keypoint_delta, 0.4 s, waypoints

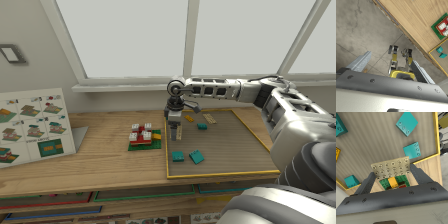R 31 360 375, 0 100 0, -14 0 -99, 95. L -347 61 41, 0 100 0, 84 0 54, 110. Base. Head -33 35. Camera 458, 0 57 82, 100 0 0

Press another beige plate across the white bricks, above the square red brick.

R359489514478500494518502512 L500500500499500500499500500 B500500500
